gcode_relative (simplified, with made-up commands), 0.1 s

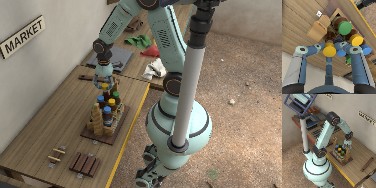R 360 -36 211, 0 1 -100, -18 98 1, 29, tips 0 -21 146, 20 12 146, -20 11 146. Base. Camera -21 805 1041, 15 -71 -69, -96 -28 8

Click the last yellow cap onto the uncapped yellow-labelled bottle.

G91 G1 X0.0 Y0.0 Z0.0 A0.0 B0.0 C0.0 S13.8
M100 (index) 1.0 -1.3 0.3
